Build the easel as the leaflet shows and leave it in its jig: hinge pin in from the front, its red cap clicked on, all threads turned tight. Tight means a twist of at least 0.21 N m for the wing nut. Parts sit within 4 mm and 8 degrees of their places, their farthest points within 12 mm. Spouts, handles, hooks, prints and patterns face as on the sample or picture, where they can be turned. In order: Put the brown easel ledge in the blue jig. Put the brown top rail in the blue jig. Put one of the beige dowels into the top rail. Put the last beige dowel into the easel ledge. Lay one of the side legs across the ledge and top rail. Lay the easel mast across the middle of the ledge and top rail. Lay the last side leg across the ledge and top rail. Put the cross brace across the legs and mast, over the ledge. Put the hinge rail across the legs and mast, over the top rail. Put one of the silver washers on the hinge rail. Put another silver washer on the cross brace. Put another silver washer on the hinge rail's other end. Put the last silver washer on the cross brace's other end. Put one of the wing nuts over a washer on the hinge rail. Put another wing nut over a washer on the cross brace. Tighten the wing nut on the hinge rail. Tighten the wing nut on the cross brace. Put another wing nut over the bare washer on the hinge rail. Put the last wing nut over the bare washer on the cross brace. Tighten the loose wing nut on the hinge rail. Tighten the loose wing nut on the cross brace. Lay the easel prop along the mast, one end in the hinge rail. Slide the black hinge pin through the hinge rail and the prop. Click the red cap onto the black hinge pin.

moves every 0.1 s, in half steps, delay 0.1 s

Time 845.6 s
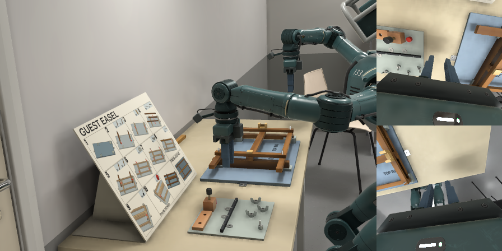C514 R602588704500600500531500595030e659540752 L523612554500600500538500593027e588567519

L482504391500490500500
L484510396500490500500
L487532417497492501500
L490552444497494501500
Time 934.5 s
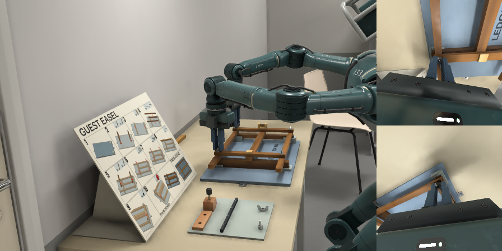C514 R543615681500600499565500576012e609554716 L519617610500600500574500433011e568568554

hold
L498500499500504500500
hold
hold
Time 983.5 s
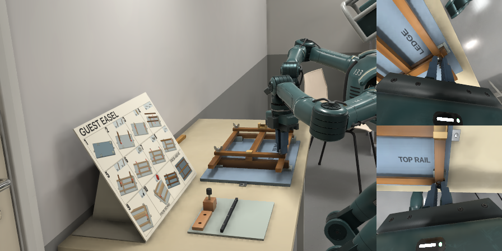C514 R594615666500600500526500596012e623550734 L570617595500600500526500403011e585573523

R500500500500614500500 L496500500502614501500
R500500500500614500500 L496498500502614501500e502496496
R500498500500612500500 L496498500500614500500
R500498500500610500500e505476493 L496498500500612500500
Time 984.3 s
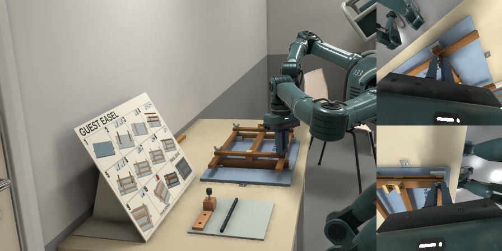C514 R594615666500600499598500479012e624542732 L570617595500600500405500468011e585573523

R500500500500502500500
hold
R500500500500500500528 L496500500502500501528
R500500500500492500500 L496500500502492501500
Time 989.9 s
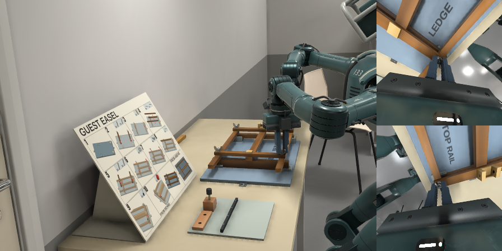C514 R594616666500600499417500556012e622555735 L570617595501600500600499493011e585572523

R500500500500608500500 L496498498502612501500
R500500500500608500500e503482497 L496498498500610500500
R500500500500608500500 L496498498500610500500
R500500500500610500500 L496498498502612501500
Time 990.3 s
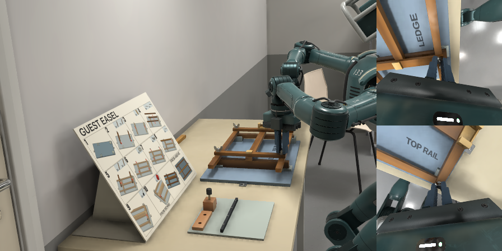C514 R594616666500600500482500598012e622552735 L570617595501600500565499424011e585573523

R500500500500610500500 L496498498502610501500
R500500500500610500500e504478495 L496498498502610501500e501496498
R500500500500606500500 L496498500502608501500
R500498500500588500500 L496498500499590502500
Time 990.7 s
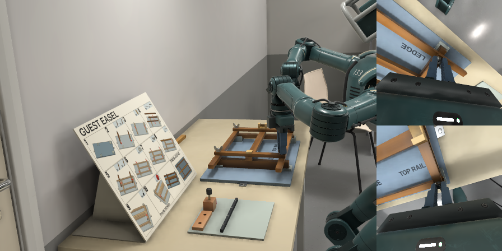C514 R594616666500600499557500582012e623548734 L570617595501600500492500400011e585573523

R500498500500566500500 L496498500499568502500
R500498500500538500500 L496498500501540503500
hold
hold
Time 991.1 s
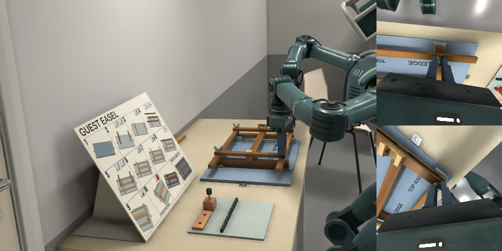C514 R594616666500600499584500555012e623547734 L570617595501600500455500411012e585574523

hold
R500500500500504500513 L496498500499506502512
hold
hold
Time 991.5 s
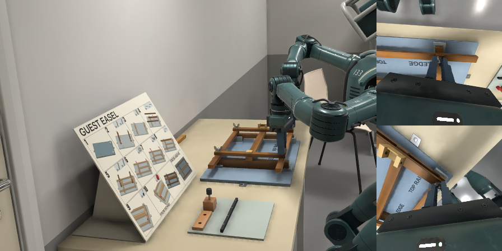C514 R594616666500600499584500554021e623547734 L569617595500600499454499411024e585573523

L500500500
hold
hold
R500486500 L500488500
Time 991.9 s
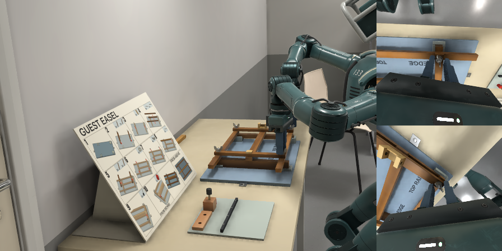C514 R594616666500600499585500553025e623547734 L569617595500600499453499412024e585573523

R500472500 L500470500
R500452500 L500446500
R500438500 L500434500
R498444499 L500442500
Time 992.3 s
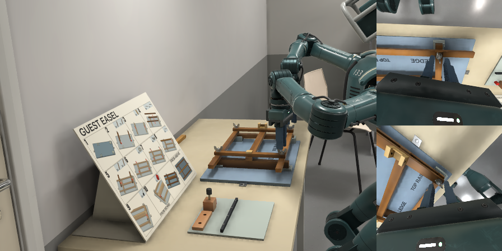C514 R594606666500600499585500553025e625543734 L569607595500600499453499412024e584570524

R500462500 L500460500
R500482500 L500482500
hold
L500500500
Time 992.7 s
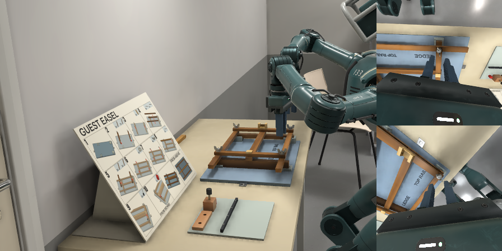C514 R594601666500600499585500553025e626541733 L569601595500600499453500412024e583568525

hold
B501500500
B506496500
B516489500
B526481500
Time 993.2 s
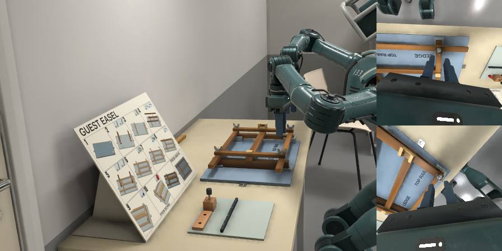C514 R592601668500600500585500553025e624541736 L568601597500600500453500412024e581568528

B535475499
B541470499
B545468499
B545468500
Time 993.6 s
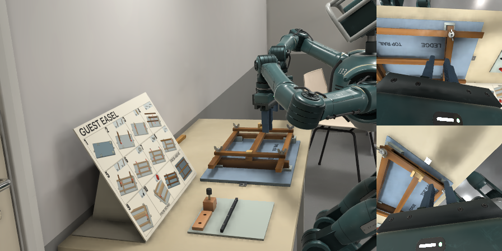C514 R579601685500600500585500553025e612541753 L555601614500600499453500412024e568568544

B541471500
B534476500
B525482499
B514489499
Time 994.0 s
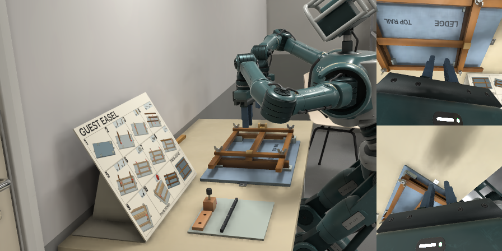C514 R568601700500600499585500553025e601541768 L543601629500600499452499412024e557568559

hold
hold
hold
hold
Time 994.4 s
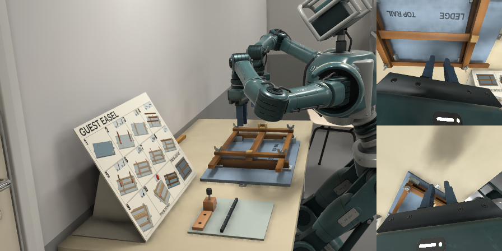C514 R567601701500600500585500553025e600541769 L543601630500600499452500412024e556568561

hold
hold
R501492509 L494502510500492500504
R504482521 L484504524503482499500
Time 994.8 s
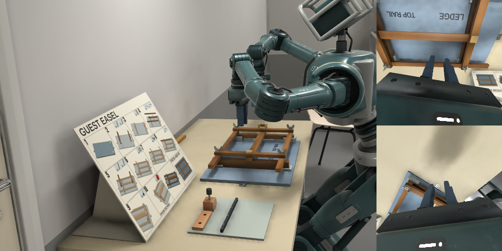C514 R567600702500600500585500553025e601541769 L542602632500600500456500410028e555568561

R508468540 L468506545505468498500
R511454557 L453508563508456497500
R514442571 L442512578510446497500
R514440577 L438514583511440500500
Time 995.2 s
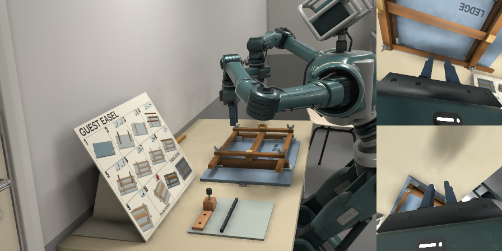C514 R570591713500600499585501553025e610540777 L533603643502600505483505402028e549569571

R512454570 L437512586511436500500
R511476558 L436512588512436503500
R505500535503500499500 L434514588511436505500
R502516512 L432512587511436505500
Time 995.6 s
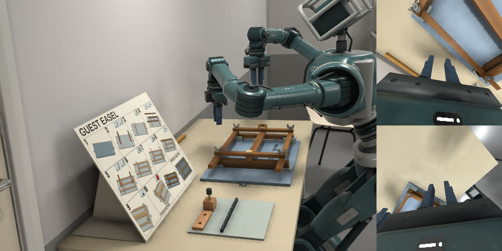C514 R572586725500600500585500553025e619541783 L517606664495599513535514407028e542570586

R500516500 L430512586510436506500
L430512586510436508500
L433512585510436508500
L430512586509436510500
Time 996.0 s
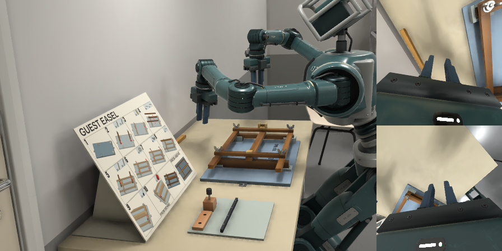C514 R572587725500600500585500553025e619542783 L502609682484598514572521434028e539570604

L429512583508438512500
L433516580506440511500
L443536561505454509500
L456552538502474505500
